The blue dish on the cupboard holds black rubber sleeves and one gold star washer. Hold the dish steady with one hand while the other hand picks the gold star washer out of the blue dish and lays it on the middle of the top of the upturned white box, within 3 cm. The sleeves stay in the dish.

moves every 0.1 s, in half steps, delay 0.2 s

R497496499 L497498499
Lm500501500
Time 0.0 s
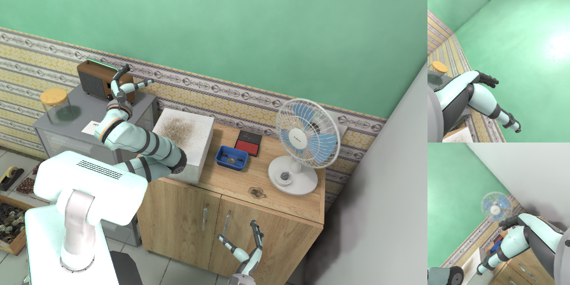C545 R530673342456498590590505544081t513490603i518589604m503590605e524730245 L455617429559483579580500440081t513510603i518411604m503411605e480684410

Li498500500m500516499
Li496500500m500537488
Li496500500m501547468
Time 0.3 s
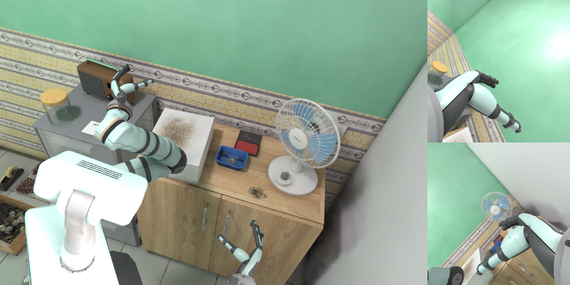C545 R530673342456498590590505544081t513490603i518589604m503590605e524730245 L455617429559483579580500440081t513510603i517411604m503414605e480685410

Li497500500m502536463
Lm501517472
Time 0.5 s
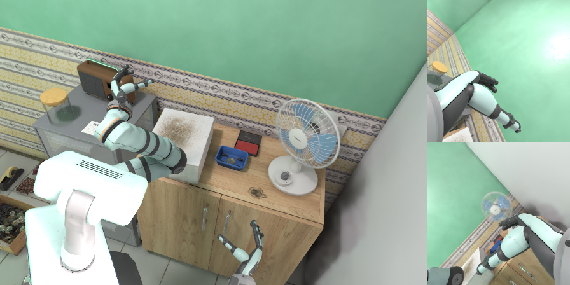C545 R530673342456498590590505544081t513490603i518589604m503590605e524730245 L455617429559483579580500440069t513510603i515411604m504447593e480685410

hold
Lm500502494
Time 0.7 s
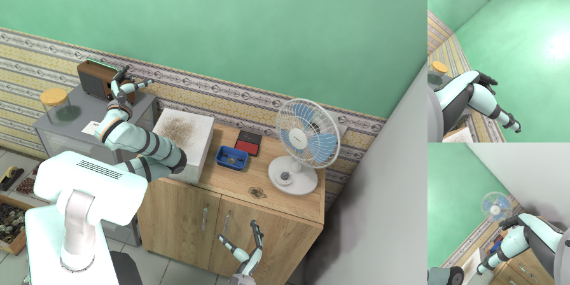C545 R530673342456498590590505544081t513490603i518589604m503590605e524730245 L455617429559483579580500440061t513510603i513411604m505462569e480685410

Lm500500496
R498498505501500497500t500506501i500494501m500494500 L504488505504498500500t500496501i500504501
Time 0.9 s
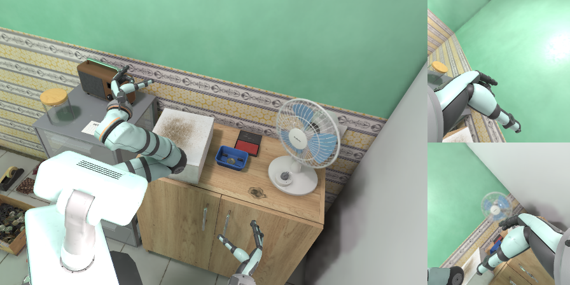C545 R530673342456498590590505544081t513490603i518589604m503590605e524730245 L455617429559483579580500440061t513511603i513411604m505464565e480685410

R501500515499500494500t500511501i500489501m500489500 L516474510510498502500t500495501i500505501
R502502528498498487500t500511501i500488501m500488500 L532456520519496502500t500492500i500508499
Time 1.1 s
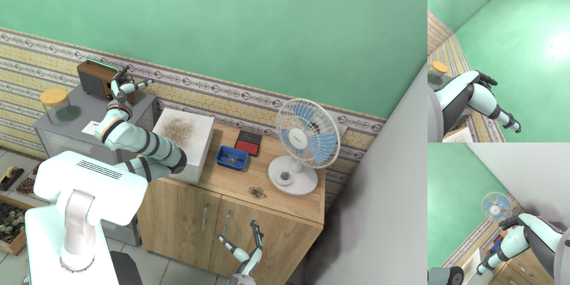C545 R530673342456498590590504544081t513491604i518588605m503588605e524730246 L456616430559482579580501440060t513510603i513412604m505463563e480685411

R506502539498498483500t500512500i500489500m500488500 L551438528529494504500t500493498i500507497
R508504549497498479500t500511500i500489500m500488500 L567430539535496508500t500491493i500510490e438514570
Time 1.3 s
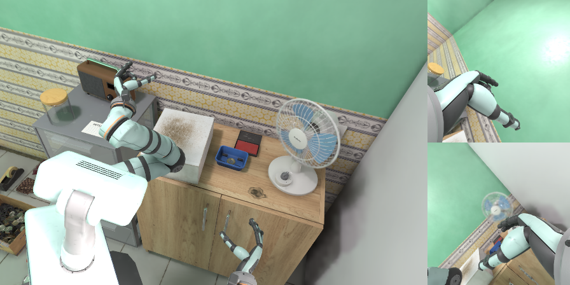C545 R530673345455500589589500545068t513499605i518579606m503580605e525729248 L460612432558477578581506442052t513505604i513417605m505463563e477686414

R509504556498498477500t500512500i500489500m500488500 L579430544537498511500t500488487i500511487e427506575
R509504556497498475500t500512500i500489500m500488500 L586440545536502516500t500490489i500508491e425504570
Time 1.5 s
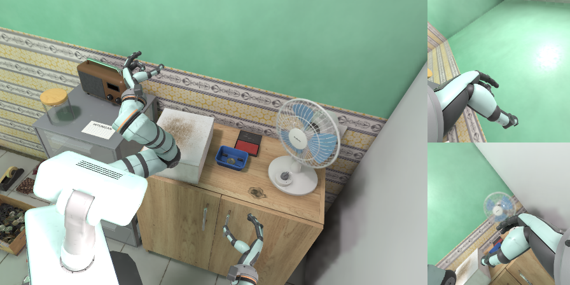C545 R531674351454505589589494546055t513505605i518572606m503573605e528728251 L468604436557469576582515445044t513500602i513424601m505463563e471687422

R508504554497498475500t500511500i500488500m500488500 L591454547536510520500t500493499i500506499m500500499e425502561
R508504554497496475500t500510500i500494500m500495500 L592476544535516526500t499501499i499500499m501500500e423506553
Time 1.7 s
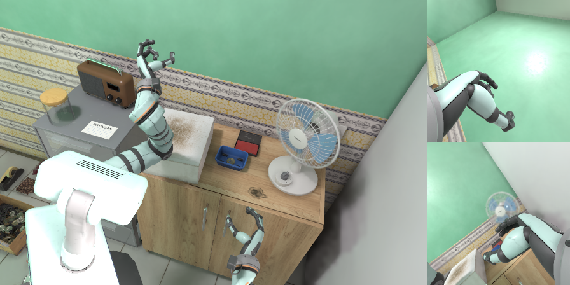C545 R533675357454510588587486547041t513512605i518566606m503566605e530727255 L477597441559463572581527448032t513492594i513431593m505463563e463687429

R508504554497496475500t500503500i500495500m500495500 L590496543532522529500t500498498i500500499e421508547
R508504554498498477500t500503500m500497500 L584514540528526531500t500491496i501508497m500500498e416508543
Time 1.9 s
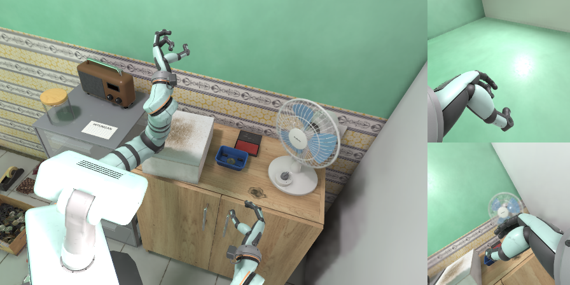C545 R534676364454516587585478548029t513518605i518559606m503560605e532725259 L488594446566460564575541449030t513490595i513433594m505463562e455687435

R508504554498498477500t500503499i500495499 L576532534526530532500t500502499i500500499m499500500e414508537
R505504553497498475500t501510498i500492498m500496499 L568544530523532533500t500501498e413504531
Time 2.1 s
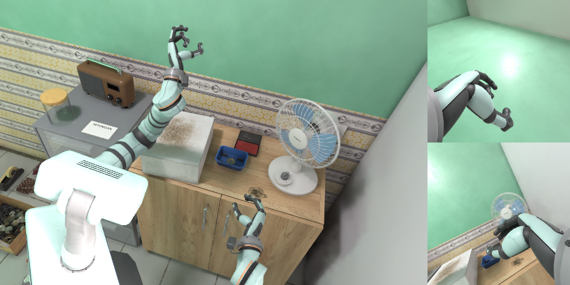C545 R535677370455521587582471550026t513520605i518558606m503558605e534723263 L498596451575462554565555447027t513488592i513434592m505463562e447687439

R505506553497498475500t500501500i500500499m500499500 L560552524521532534500t500504499m500500501e416498525
R507504552498498477500i500503501 L552556520519532535500e423492519
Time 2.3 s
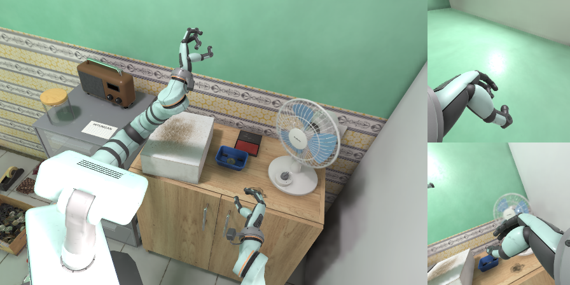C545 R536678376456526586578463551020t513523604i518554605m504556605e535720268 L507601454585468541551567446028t513489592i513434592m505463562e437688443

R507504552498498477500i500504501m500501500 L546560518519530535500e429488514
R505504553497500475500 L543562515518528533500e438482510
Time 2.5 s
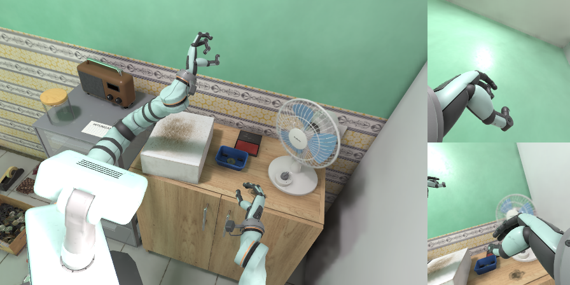C545 R537679383458531585574457552019t513524604i518555605m504556605e537718272 L513608456593477529536576446029t513489591i513432592m505463562e429687445

R505504551495500476500 L538564510516528534500
R504506549495498476500 L535568508517528536500
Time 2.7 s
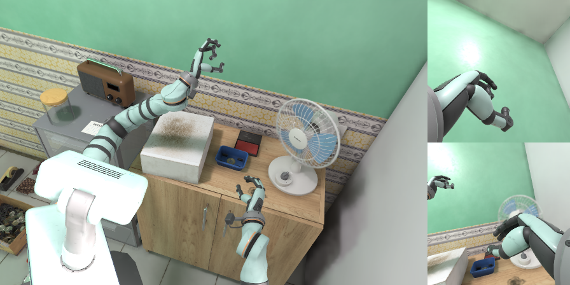C545 R538680389461536585569451553022t513522605i518556605m503556605e538715276 L518616458598487518520584449029t513490591i513432591m505463562e422685446

R504504549497498475500 L534570506518528538500
R504504549497500475500 L531572505518528538500
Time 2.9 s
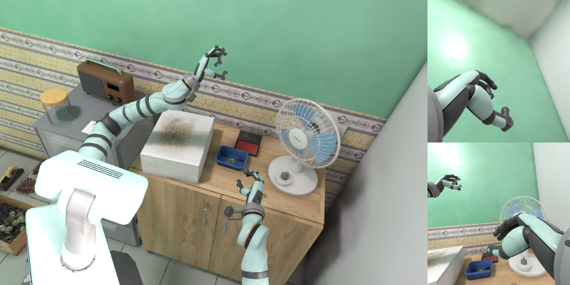C545 R538681395463541583563446555022t513522605i518556605m503556605e539712281 L522624459600500507504588453029t513490591i513432591m505463562e417683446

R504504549495500476500 L528572502519528540500
R502504550495500476500 L522570500519526540500
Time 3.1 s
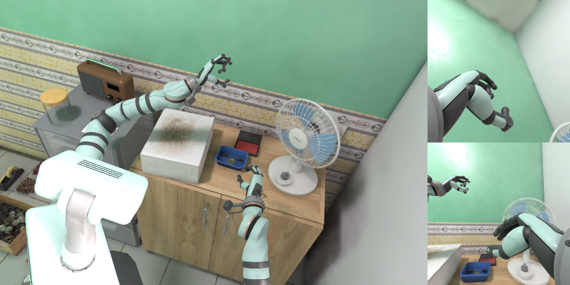C545 R539683402468547582556439556022t513522605i518556605m503556605e539708285 L527635460598517495482591462029t513490591i513432591m505463562e414679446

R501504548495500476500 L520568499518522538500
R500504547495498476500 L518566500516520539500
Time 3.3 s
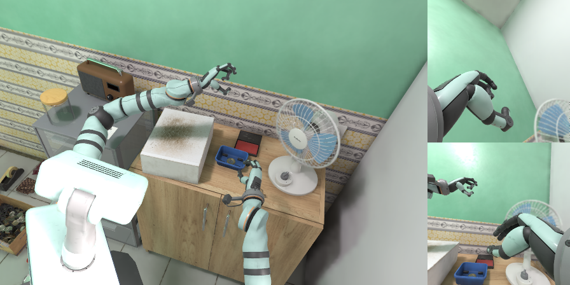C545 R540684407471550582552436557022t513522605i518556605m503556605e539705290 L529641460595529489469590469029t513490591i513432591m505463562e412674446

R500504547495500476500 L515564499517520541500
R500504547495500476500 L512564497516520543500e530460494
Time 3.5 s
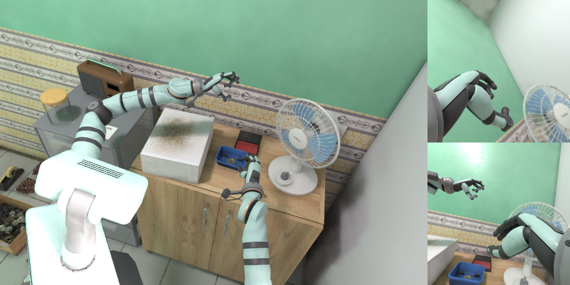C545 R540685413476555580545433559022t513522605i518556605m503556605e539701294 L531650461589543484455586477029t513490591i513432591m505463562e413668445

R498506547495500476500 L513568494516518548500e539474494
R498506546495502476500 L513572494518516551500e552476493
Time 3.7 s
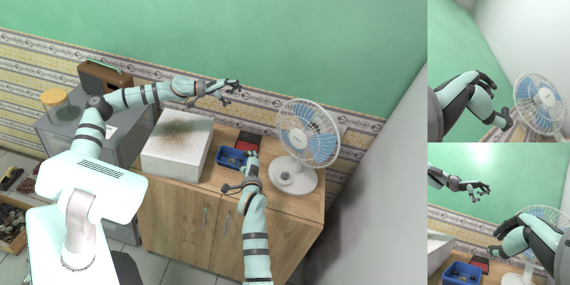C545 R540686418481558579538430561022t513522605i518556605m503556605e538697299 L532657460580557481440579486030t513490591i513432591m505463562e415663445

R498508543493502477500 L512570492518516551500e557472488
R498506541493500477500 L509562491516516552500e565476488
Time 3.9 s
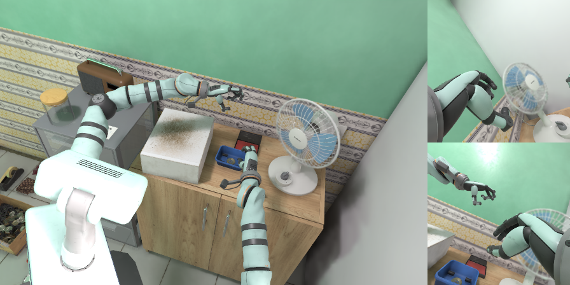C545 R540687424487561578532428562022t513522605i518556605m503556605e536693304 L534667460566572480426567496030t513490591i513432591m505463562e420660444

R497506539493500477500 L508558489515514555500e574478482
R495506536493502477500e478462542 L506552490515510555500
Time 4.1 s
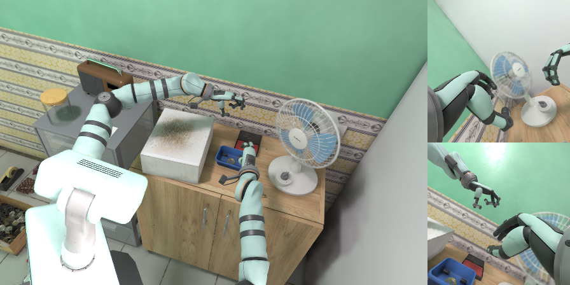C545 R540689431494565576523427564022t513522605i518556605m503556605e534689308 L534676460545587481412546506030t513490591i513432591m505463562e426658443

R495510531493502477500e474462539 L505544491514508551500
R496508524495502480500e474466535 L502532490510504544500
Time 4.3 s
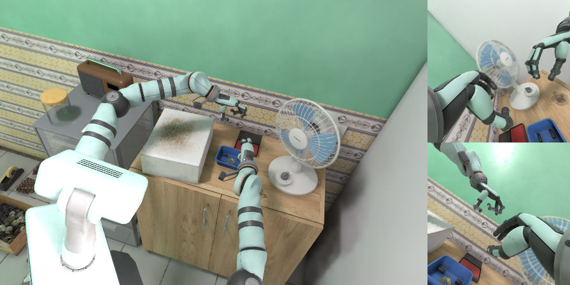C545 R540690434498567574519427566022t513522605i518556605m503556605e532685313 L535681459530594484406532510030t513490591i513432591m505463562e434655441

R495506518495502485500e478472528 L502522490507502537500
R494504512497500488500e484480521 L500514491506502526500
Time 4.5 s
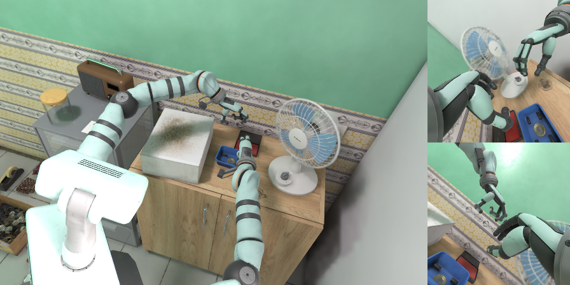C545 R541691437504568573513427567022t513522605i518556605m503556605e529681316 L535686459513598487402515513030t513490591i513432591m505463562e441652438

R495502504498500492500e487486515 L501506493503502516500
R497500499e491492509 L500500496502502508500
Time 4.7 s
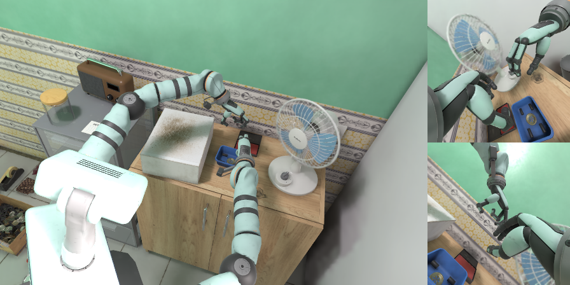C545 R541692439507569572510428568022t513522605i518556605m503556605e528679319 L534688459502599489401504514030t513490591i513432591m505463562e446652435

R496498495499500498500 L497496495
hold
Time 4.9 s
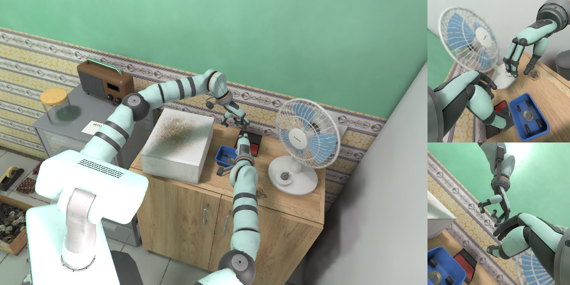C545 R541692440509569572509428569022t513522605i518556605m503556605e527678319 L535688459499599489401500515030t513490591i513432591m505463562e448652434

hold
hold
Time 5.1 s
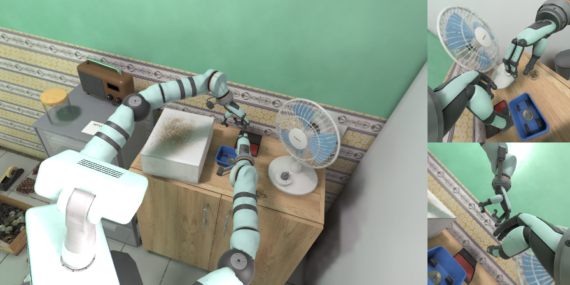C545 R541692440509569571508428569022t513522605i518556605m503556605e527678320 L534688459499599489401500515030t513490591i513432591m505463562e448652434

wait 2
L497496493
L496494491
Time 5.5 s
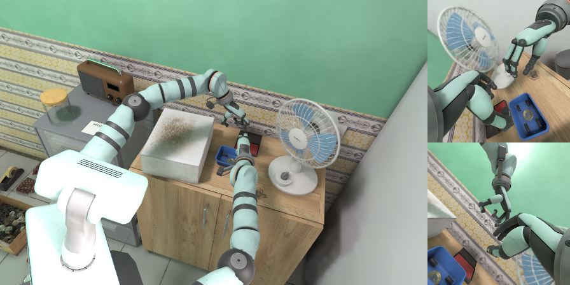C545 R541693440509570571508428569022t513522605i518556605m503556605e527678320 L535688459499599489401500515030t513490591i513432591m505463562e448652434

hold
hold
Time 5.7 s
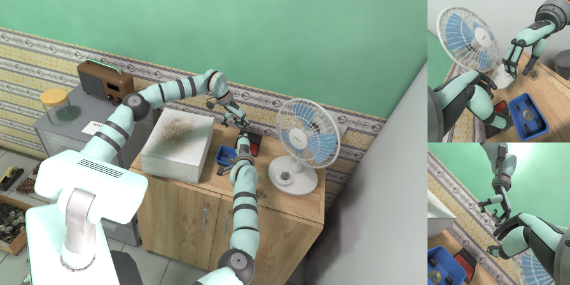C545 R541693440509570571508428569022t513522605i518556605m503556605e527678320 L534688458499599489401500515030t513490591i513432591m505463562e448651434

hold
R495504494 L498502496
R497518495e508524503 L499516498501500502500e512528506
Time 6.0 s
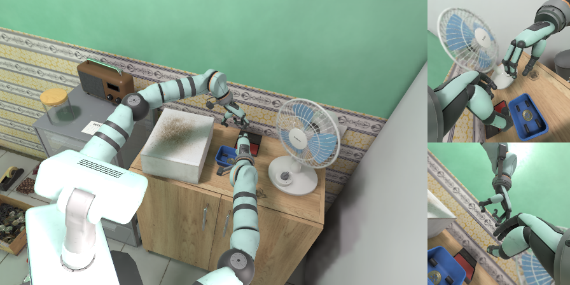C545 R541693440509570571508428569022t513522605i518556605m503556605e527678320 L534688458499599489401500515030t513490591i513432591m505463562e448651434

R498536496499500503500e519546502 L501534497499500503500e509550514
R501550497e528564502 L504550498e505562520
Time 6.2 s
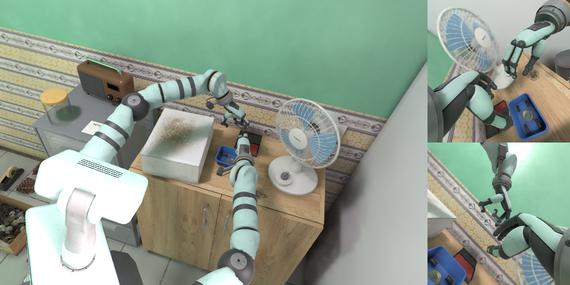C545 R541694440509569571508428569022t513522605i518556605m503556605e528680319 L534690458498599490401500515030t513490591i513432591m505463562e448653435

R503552496e529570500 L504554498e501564521
R498550496e525568501 L498550496e500562522
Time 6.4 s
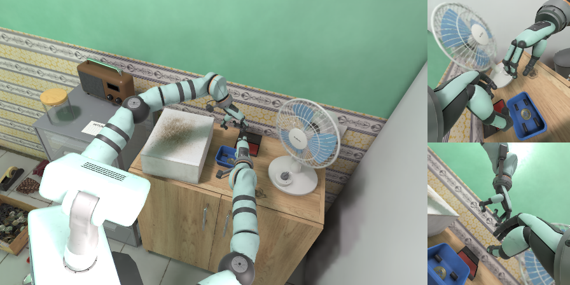C545 R541699440508570571509429570022t513522605i518556605m503556605e531688319 L535694458497599489401499515030t513490591i513432591m505463562e448660437

R496540495500500500500e523558502 L496538495500500500500e501558520
R495532494e526552503 L496532495e506556517
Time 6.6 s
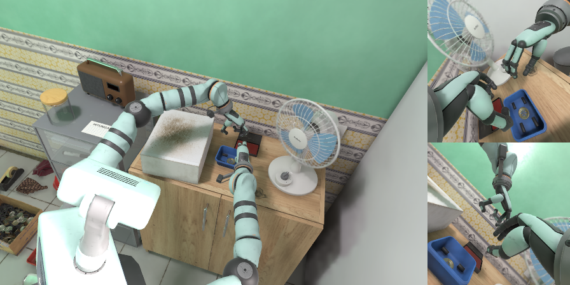C545 R542706440508570571510429570022t513522605i518556605m503556605e534696319 L536702458497599489401499515030t513490591i513432591m505463562e447667440

R495536494e526554503 L496534495e506558517
R498534496e524550504 L498532496e506558517
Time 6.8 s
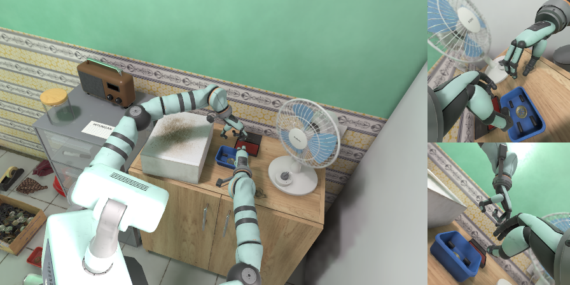C545 R542711440508570571510429570022t513522605i518556605m503556605e537702319 L535706458497599489401499515030t513490591i513432591m505463562e446673442

R496530497e525546506 L499530498e507558514
R496530495502500499500e527548505 L496530495e506564517
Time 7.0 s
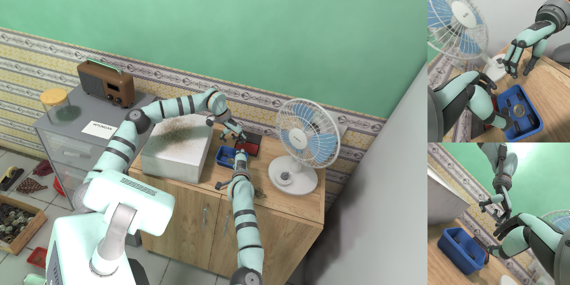C545 R541716440508570571510429570022t513522605i518556605m503556605e540708319 L535711458497599489401499514030t513490591i513432591m505463562e445679444

R496524495e527544505 L495524494e504566518
R495510494501500497500e527532505 L496510495501500497500e508560516
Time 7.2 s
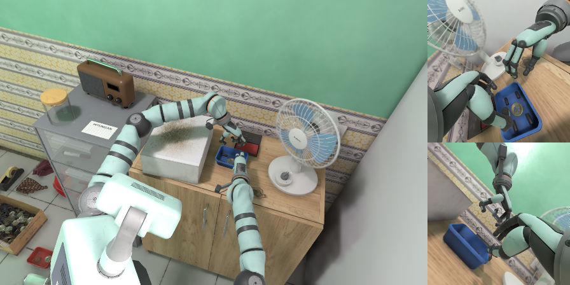C545 R541720440508570571510429570022t513522605i518556605m503556605e543713319 L535715458497599489401499515030t513490591i513432591m505463562e445686447

R493496495e515512504 L493494495e507538510
R496488495502500499500e504498503 Le508514503
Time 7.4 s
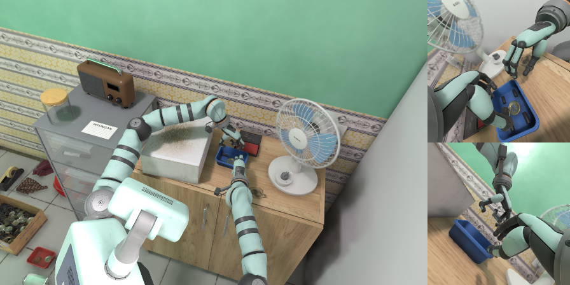C545 R541722440508570571510429569022t513522605i518556605m503556605e547717320 L535718458497599489401499514030t513490591i513432591m505463562e445692449

hold
L497500495
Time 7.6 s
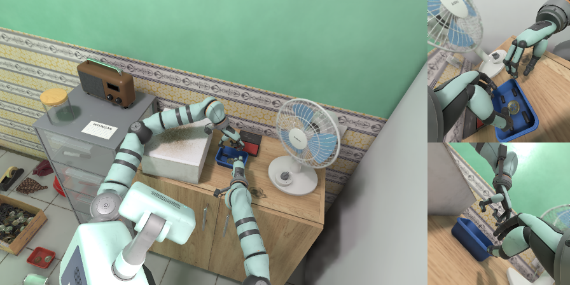C545 R541722440509570571509428569022t513522605i518556605m503556605e547716320 L534717458499599489401500514030t513490591i513432591m505463562e444694449

hold
hold
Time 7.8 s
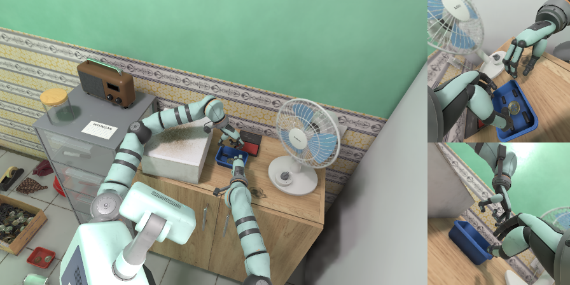C545 R540721439509569572509428569022t513522605i518556605m503556605e547716320 L534716458499599490401500514030t513490591i513432591m505463562e444693449

Le506494495
R498498496 Le505484493
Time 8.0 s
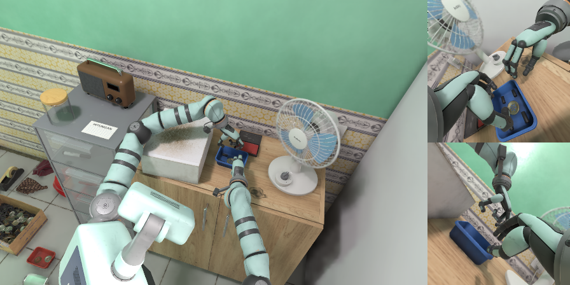C545 R540721440509569571509428569022t513522605i518556605m503556605e547716320 L534717458498599489401500514030t513490591i513432591m505463562e444694449

Le505478491
Le505480491
